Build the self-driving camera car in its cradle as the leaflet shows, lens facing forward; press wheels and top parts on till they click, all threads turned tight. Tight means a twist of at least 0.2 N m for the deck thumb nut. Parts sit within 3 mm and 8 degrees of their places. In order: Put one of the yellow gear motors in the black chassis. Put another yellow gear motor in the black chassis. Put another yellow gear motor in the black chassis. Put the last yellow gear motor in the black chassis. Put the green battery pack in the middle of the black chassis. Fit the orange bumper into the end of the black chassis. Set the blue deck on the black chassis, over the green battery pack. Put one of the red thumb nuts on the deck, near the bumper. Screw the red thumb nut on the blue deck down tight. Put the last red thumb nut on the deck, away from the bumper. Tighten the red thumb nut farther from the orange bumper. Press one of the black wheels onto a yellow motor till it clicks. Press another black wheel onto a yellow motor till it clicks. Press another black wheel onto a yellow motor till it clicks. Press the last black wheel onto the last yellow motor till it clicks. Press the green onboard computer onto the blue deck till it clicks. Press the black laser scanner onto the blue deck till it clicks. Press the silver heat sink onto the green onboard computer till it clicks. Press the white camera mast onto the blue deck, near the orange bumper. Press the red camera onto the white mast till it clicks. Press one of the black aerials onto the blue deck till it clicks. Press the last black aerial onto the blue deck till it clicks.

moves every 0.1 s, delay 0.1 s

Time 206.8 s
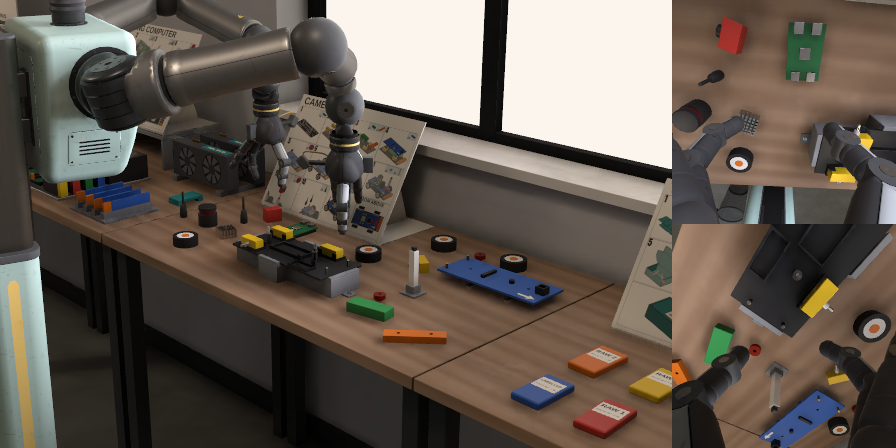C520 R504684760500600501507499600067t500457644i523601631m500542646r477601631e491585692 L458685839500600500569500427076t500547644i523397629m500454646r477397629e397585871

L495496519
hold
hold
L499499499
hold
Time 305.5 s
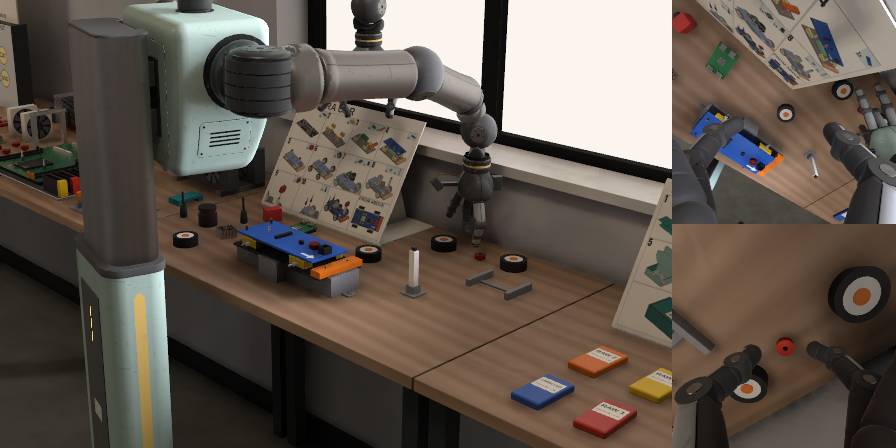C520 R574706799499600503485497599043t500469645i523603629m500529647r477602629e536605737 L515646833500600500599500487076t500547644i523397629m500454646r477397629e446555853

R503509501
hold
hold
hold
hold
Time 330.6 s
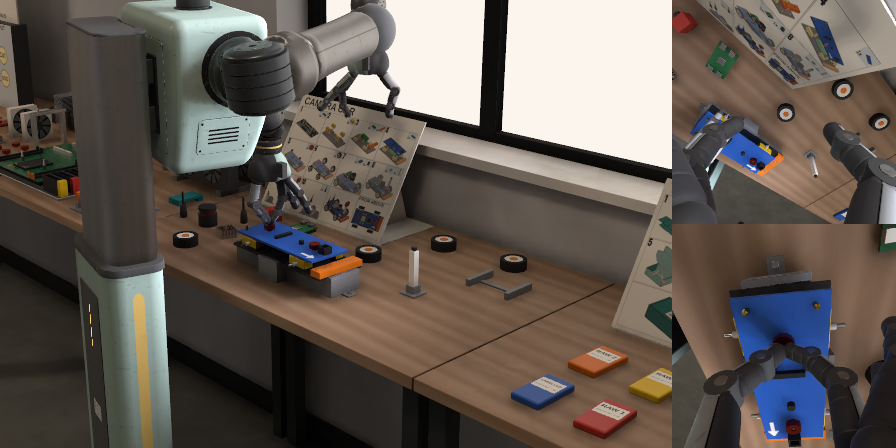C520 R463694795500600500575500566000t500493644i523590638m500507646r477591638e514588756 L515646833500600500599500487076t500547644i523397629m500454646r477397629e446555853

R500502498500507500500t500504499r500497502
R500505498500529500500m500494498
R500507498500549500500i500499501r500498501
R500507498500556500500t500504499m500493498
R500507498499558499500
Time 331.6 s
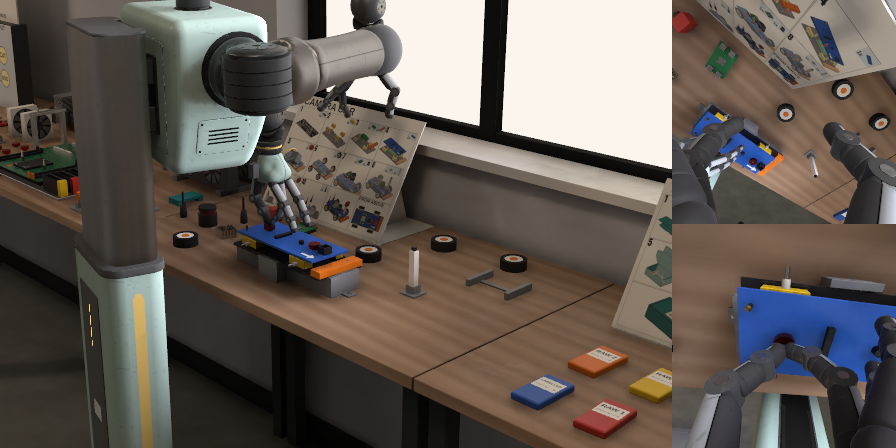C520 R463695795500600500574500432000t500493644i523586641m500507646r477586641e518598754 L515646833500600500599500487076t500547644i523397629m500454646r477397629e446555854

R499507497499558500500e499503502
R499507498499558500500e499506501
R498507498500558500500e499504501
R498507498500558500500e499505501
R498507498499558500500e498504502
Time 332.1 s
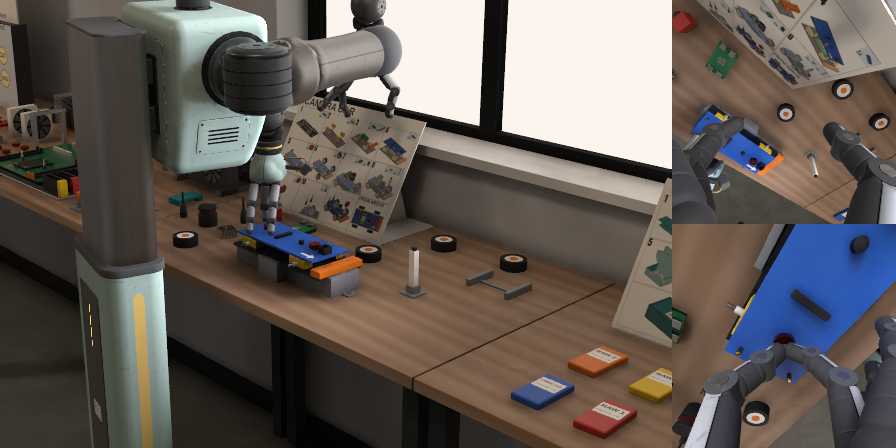C520 R463695794500600501474501404000t500494644i523586640m500507646r477586641e517597754 L515646832500600500599500487076t500547644i523397629m500454646r477397629e446555854

R498507499499558500500e499507500
R498507499500558500500e499506501
R498508499500559501500e500504501
R499508499500559501500e500503501
R499508500500557501500e500505501
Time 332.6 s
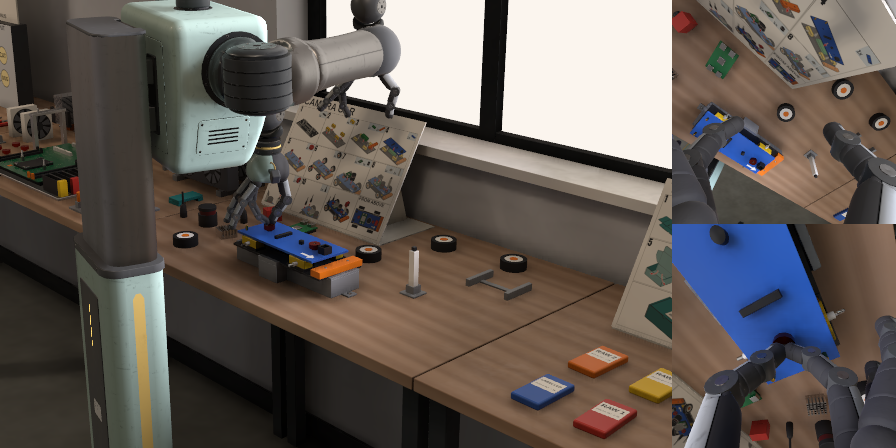C520 R463695794501600500402501478000t500493644i523586640m500507646r477586641e517597754 L515646832500600500599500487076t500547644i523397629m500454646r477397629e446555854

R499508500500559500500e499504501
R499508500500559500500e499505501
R500508500500558501500e502509499
R500508500500558501500e502507499
R500508500500559500500e501510499
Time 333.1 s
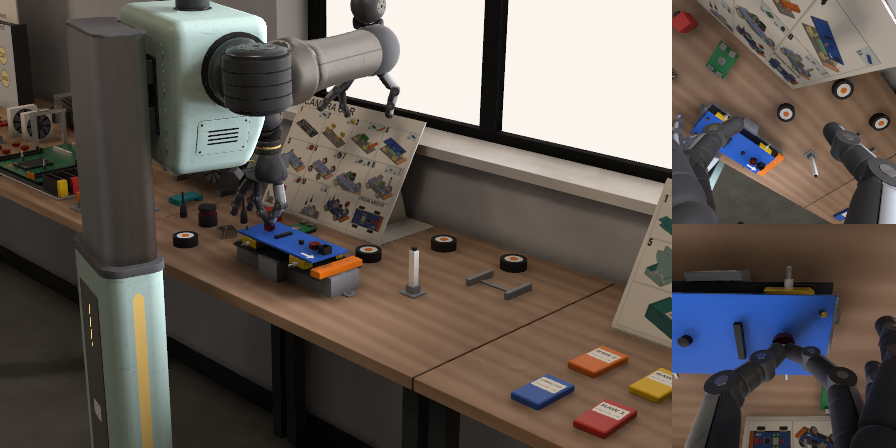C520 R463695795500600500434501575000t500493644i523586640m500506646r477586641e517598754 L515646832500600500599500487076t500547644i523397629m500454646r477397629e446555853

R500508499500558500500e502506498
R500506499501544500500e501501500
R500502499501501500500e500491501
R500498499500463500500
R500498499500446500500m500493497
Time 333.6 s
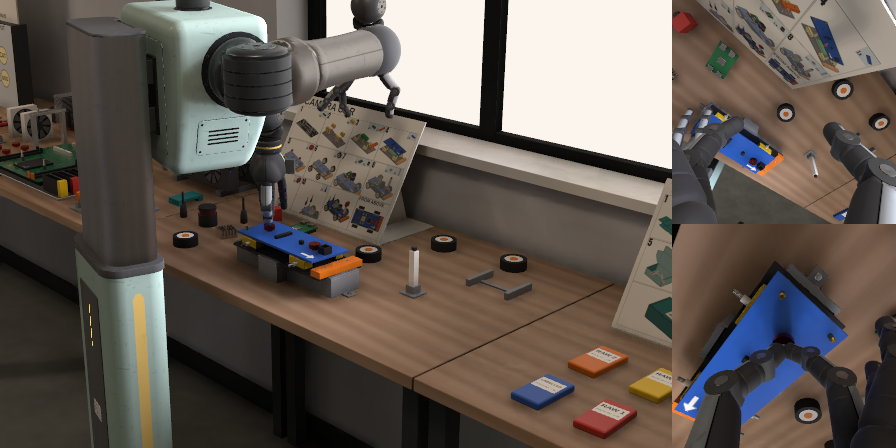C520 R463695795500600500499500600000t500493645i523586640m500506647r477586641e517596754 L515646833500600500599500487076t500547644i523397629m500454646r477397629e446555854

R499499498501443500500
R499499498501443500500
R499499497500443500500e497490501
R499499498500444500500e499496500
R500499499500443501500e501499499
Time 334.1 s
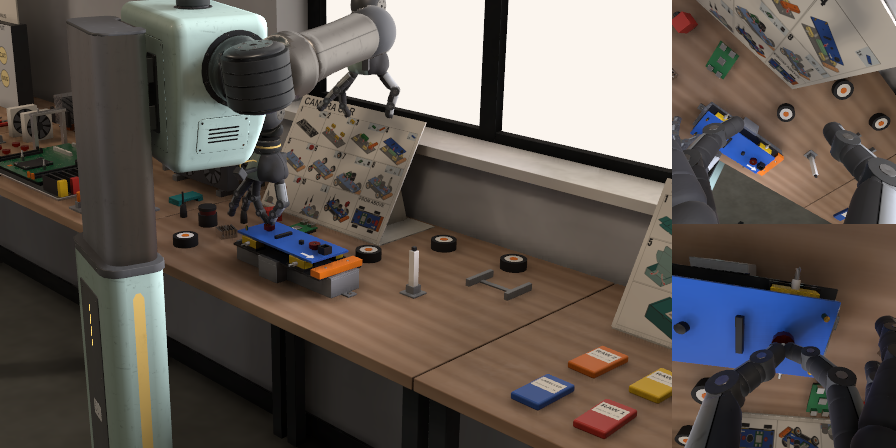C520 R463694795501600500412501548000t500493645i523586640m500506647r477586641e514589756 L515646833500600500599500487076t500547644i523397629m500454646r477397629e446555854

R500499499500443501500e501499499
R500500498500443500500t500504499i500501500m500495498r500501499e500499500
R500500498500442500500i500502499r500502499e501501500
R500499498501443500500t500503499i500503499r500503498e500501500
R500500498501443500500t500503498i500502498e499498500
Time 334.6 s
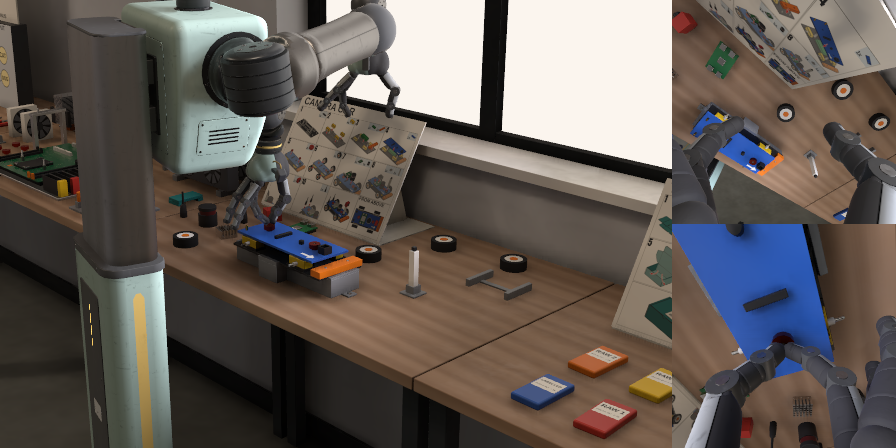C520 R463694794500600499416500445000t500493645i523588640m500507647r477587640e515588755 L515646833500600500599500487076t500547644i523397629m500454646r477397629e446555853

R500500499500443500500i500502499r500502499e500499500
R500499499500443500500e500500500
R500499499500443500500e500499500
R500500498500444500500m500495498e500499500
R500500499501443500500i500500499e502501499
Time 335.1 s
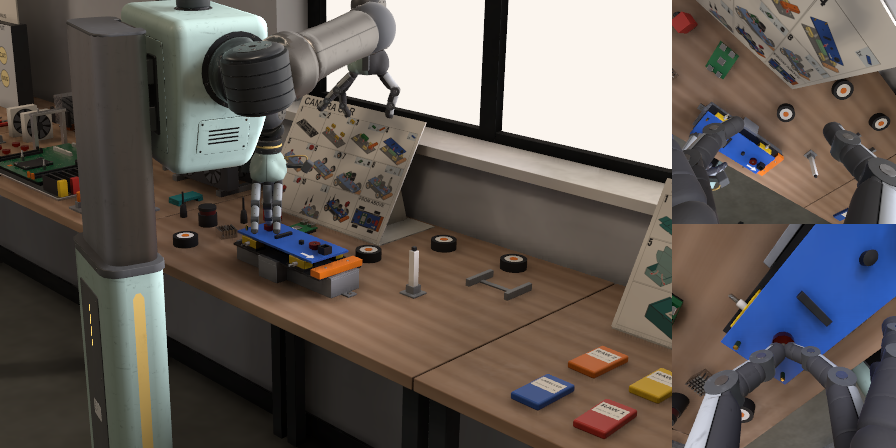C520 R463694794500600500509499400000t500493645i523591638m500507647r477590639e514587756 L515646833500600500599500487076t500547644i523397629m500454646r477397629e446555853

R500499499501443500500i500501499e502502499
R499499499500444500500t500502499i500500499e500500500
R499500499500443500500m500496498e500499500
R500500499500442500500e500501500
R500499499500443500500e503503499
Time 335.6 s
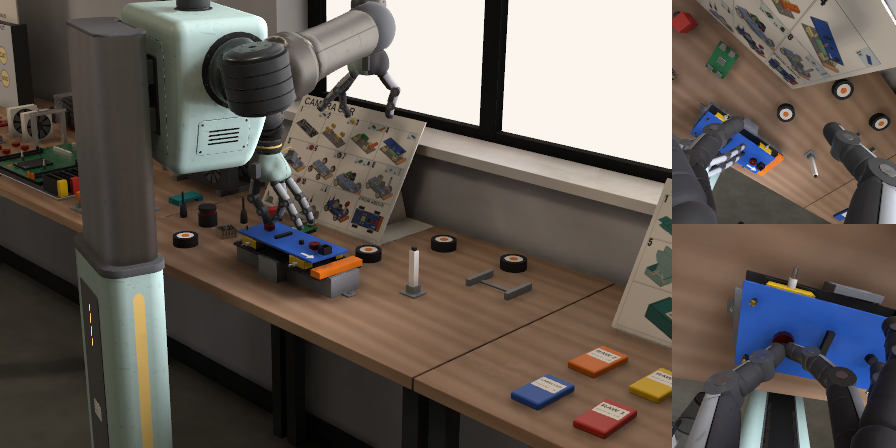C520 R463694795500600500592500461000t500492645i523590638m500507647r477590639e514587756 L515646833500600500599500487076t500547644i523397629m500454646r477397629e446555853

R500500499500443501500e502502499
R500502499500443501500e500503500
R499503499500451500500e502506500
R499502499500472500500t500504498i500500501m500494497
Ri500499501r500498501
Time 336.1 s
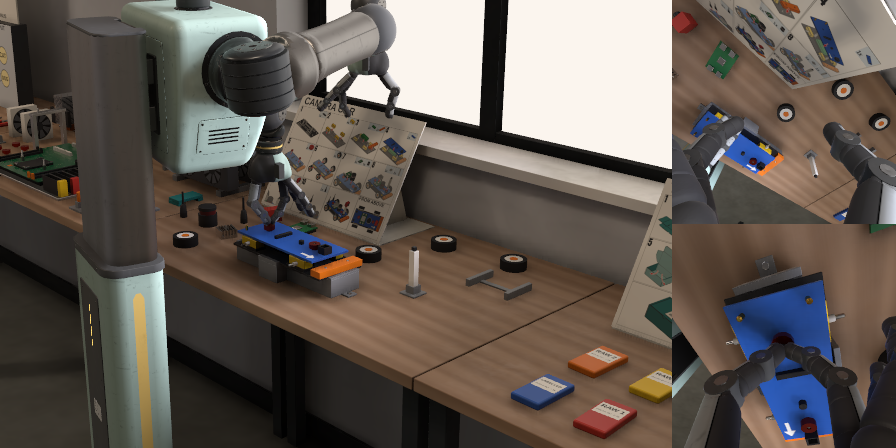C520 R463695795500600500581500559000t500493644i523590638m500507646r477590639e515588755 L515646833500600500599500487076t500547644i523397629m500454646r477397629e446555853

Ri500497502
Rm500493498r500497501
R500502498501507500500t500504499i500497502r500498501
R500505498500529500500
R500507498500549500500t500505499
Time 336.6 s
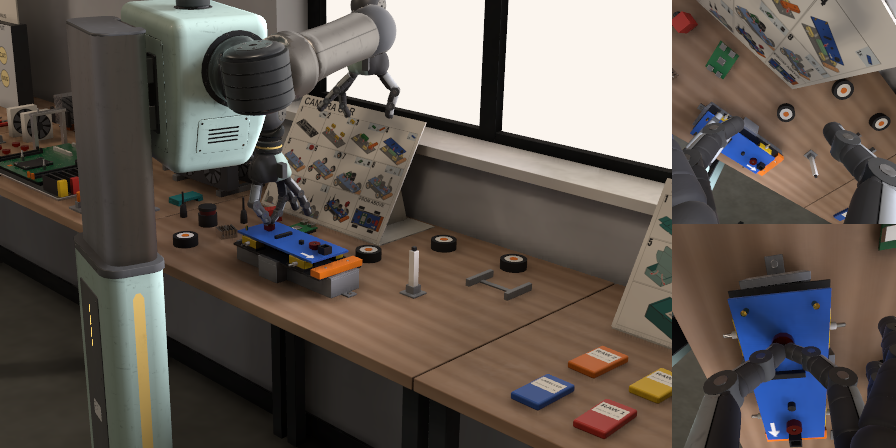C520 R463695795500600500578500563000t500493644i523588640m500506646r477587640e515589755 L515646833500600500599500487076t500547644i523397629m500454646r477397629e446555854

R500508498500557499500
R500508498500559499500
R500508498499559500500
R500508498499558500500e501509499
R500508498500558499500e499508501
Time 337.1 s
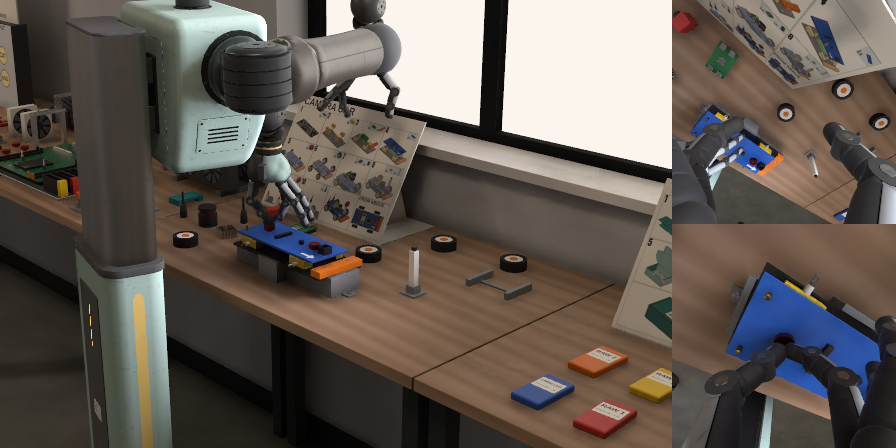C520 R463695795500600500595500468000t500494644i523587641m500507646r477587640e518598754 L515646832500600500599500487076t500547644i523397629m500454646r477397629e446555854

R499508498500558499500e498504502
R499508498500558500500e499505501
R499508498499557500500e498503502
R499508498499558500500e499508501
R499508498500558500500e500505500 Le502498498
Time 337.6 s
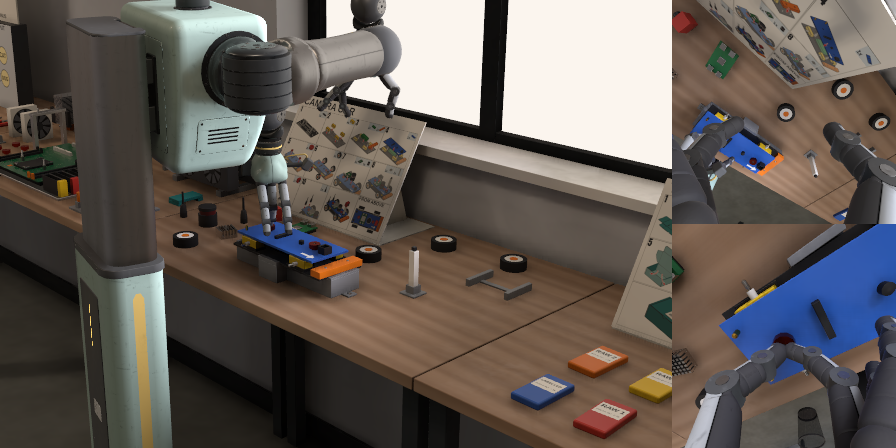C520 R463695795500600500517500401000t500494644i523587641m500507646r477587640e517597754 L515646832500600500599500487076t500547644i523397629m500454646r477397629e446555854

R499508498500559500500m500492497e500506500
R498508498500558500500e498503502
R498508499500558500500e499507501
R498508499499558501500e499503501
R498508499500558501500e500505500
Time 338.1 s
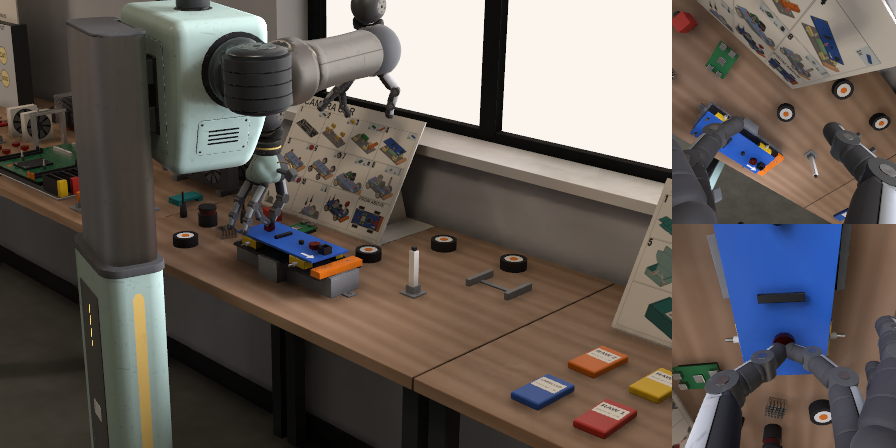C520 R463695794501600501421501439000t500494644i523587641m500508646r477587640e517598754 L515646832500600500599500487076t500547644i523397629m500454646r477397629e446555853

R498508499500558500500e499506501
R498508499500559501500e500507501
R499508500500558501500e500505501
R499508500500558501500e500505501
R499508500500559500500e500509500
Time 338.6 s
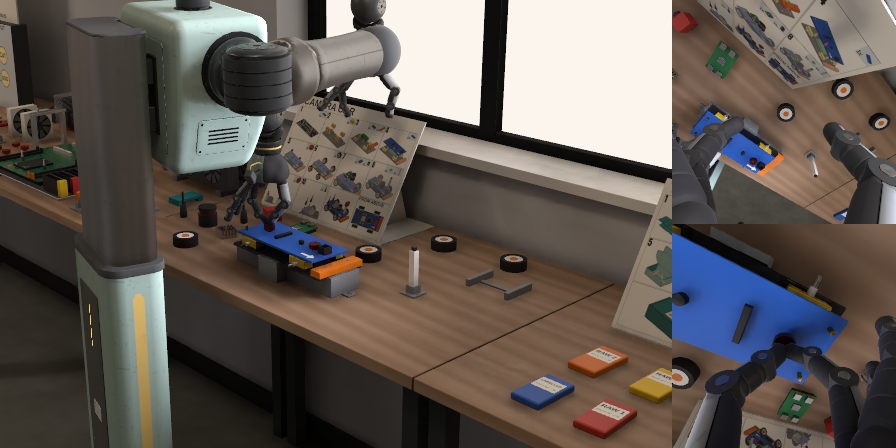C520 R463695794501600500408501540000t500494644i523587641m500507646r477587640e517597754 L515646832500600500599500487076t500547644i523397629m500454646r477397629e446554853

R499508500500559500500e500506500
R500508500500558500500e501509499
R500508500501559500500e502506498
R500506500501545500500e501501499
R500502499501500500500e501493501
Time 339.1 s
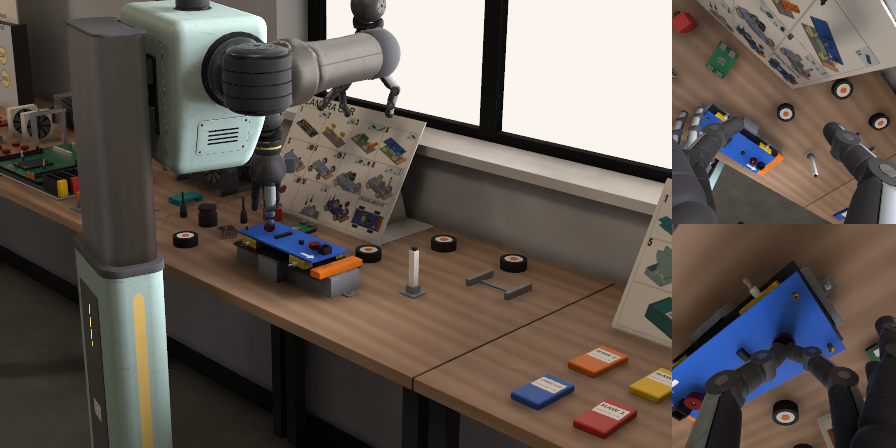C520 R463695795501600499494501600000t500494644i523587641m500507646r477587640e517599754 L515646832500600500599500487076t500547644i523397629m500454646r477397629e446554853

R500498499501462501500e498486500
R499498499500447500500
R499499498500443500500m500492497
R499499498501442500500e497489501
R499499498501443501500
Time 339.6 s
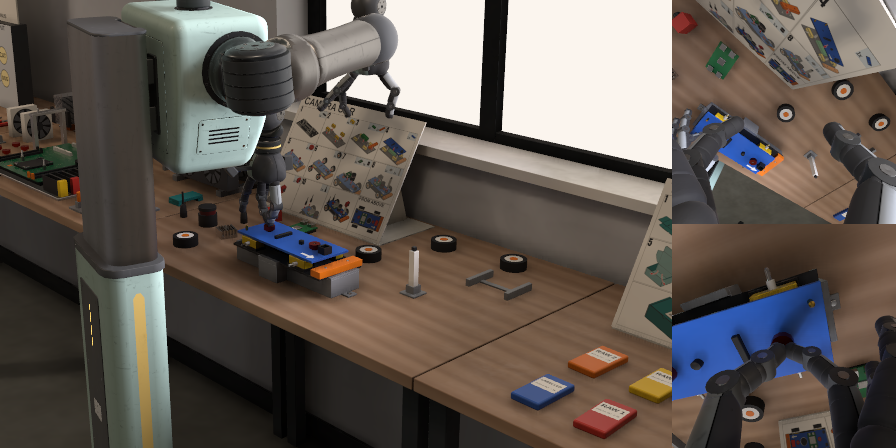C520 R463695795501600499441501581000t500494645i523587641m500507646r477587640e515592755 L515646833500600499599500487076t500547644i523397629m500454646r477397629e446554853

R500499498500443501500e499492500
R500499499500442500500e498498501
R500500499500442500500e501502500
R499500498500444500500t500503499i500501500m500493498r500501500e500499500
R500499498501443500500i500502499r500502499e499498500
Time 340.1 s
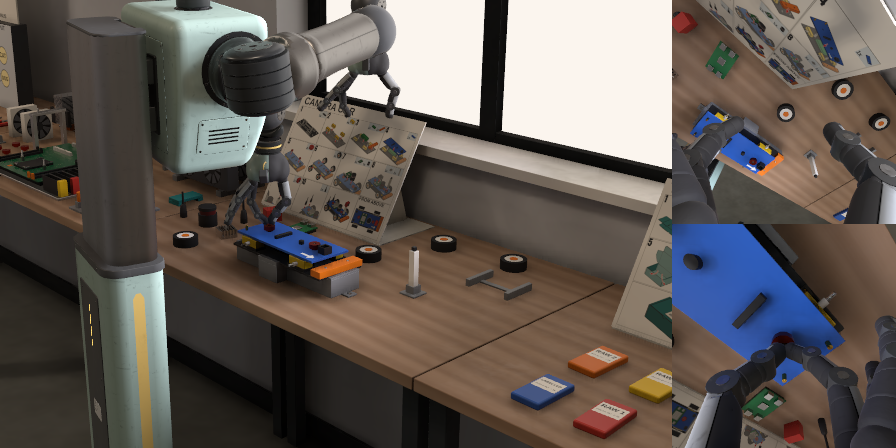C520 R463695795500600499401500485000t500494645i523587641m500507647r477587640e515589756 L515646833500600500599500487076t500547644i523397629m500454646r477397629e446554853

R500499498501443500500i500503498m500494498r500502499e501500499
R500500499500443500500t500503498r500502499e501501500
R500500498500444500500r500502499e500499500
R500500499500443500500i500501499r500501499e500499500
R500500499500443500500e500500500
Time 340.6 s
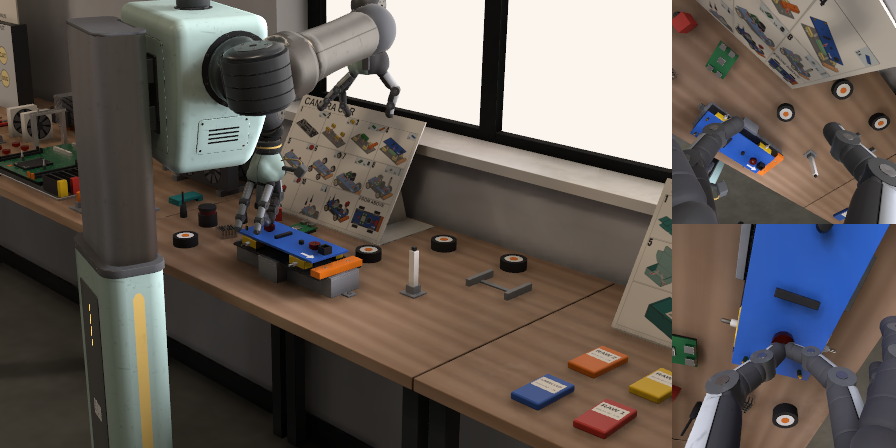C520 R463694794500600500466500406000t500493645i523590639m500507647r477590639e514588756 L515646833500600500599500487076t500547644i523397629m500454646r477397629e446554853

R500499499500443500500t500503499m500495498e500499500
R500499498501443500500t500502499i500501500e502501499
R500500498501443501500e501500499
R500500499500444500500e500500500
R500499499500443500500e500502500
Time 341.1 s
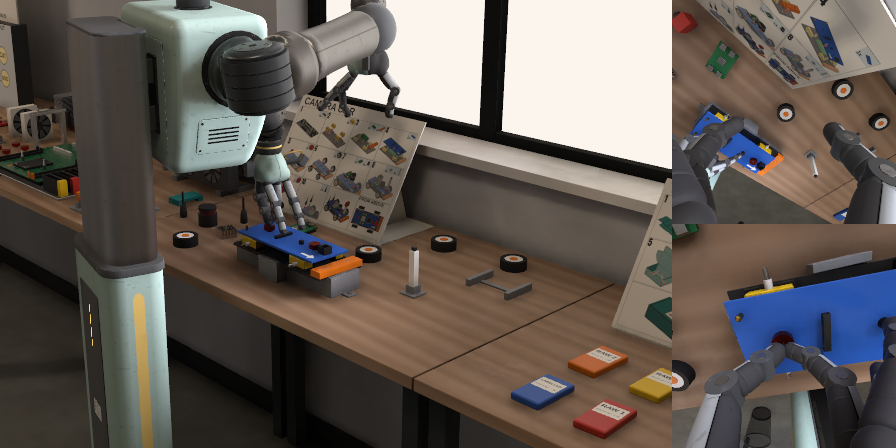C520 R463695794500600500567500426000t500493645i523591638m500507647r477590638e515587755 L515646833500600500599500487076t500547644i523397629m500454646r477397629e446554853

R499499500500443500500e501503500
R499500499500443500500i500500499e501502500
R499500499500443500500m500496498e501502500
R500502499500443500500i500500499e501503500
R500503499500451501500e500504500
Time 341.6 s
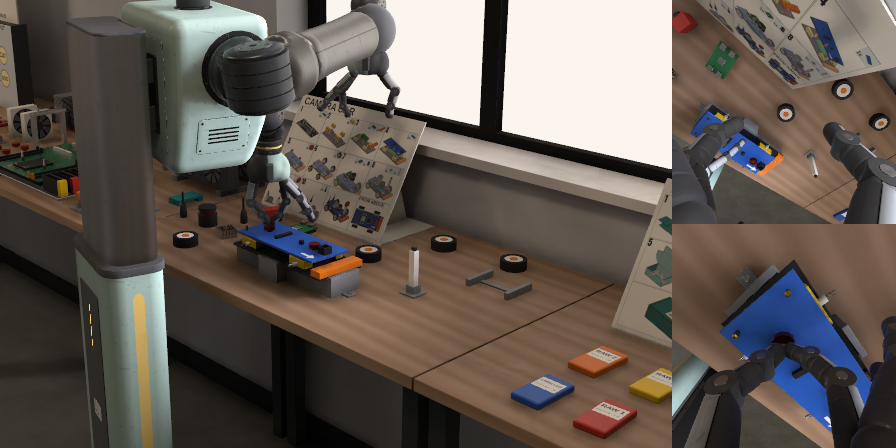C520 R463695795500600500597500525000t500493645i523590638m500507647r477590638e514588756 L515646833500600500599500487076t500547644i523397629m500454646r477397629e446554853

R500502498500472500500t500504498i500499501m500494497
R500502498r500498501
R500502498500499500500i500498502m500493497
Ri500497502r500498502
Rt500504499r500498501
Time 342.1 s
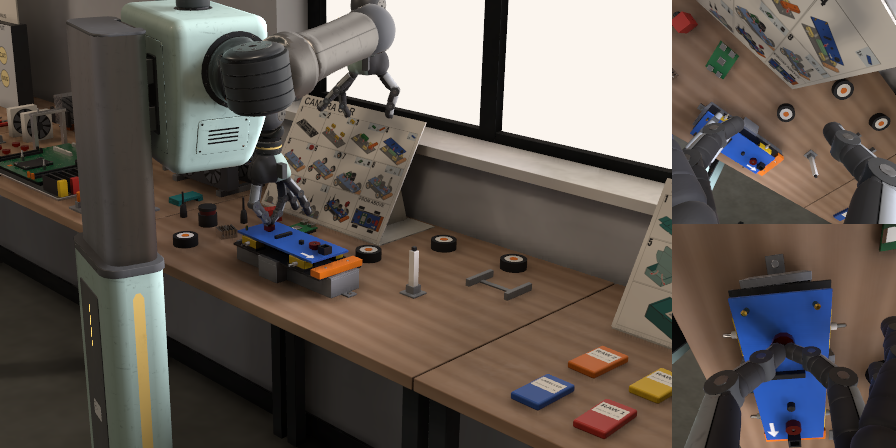C520 R463695795500600500575500566000t500493644i523590639m500507646r477589639e514588756 L515646833500600500599500487076t500547644i523397629m500454646r477397629e446554853

R500503499500507500500r500498501
R500505498500529500500t500505499i500499501m500492498
R500508498500549499500
R500508498500558499500
R500508498500558500500
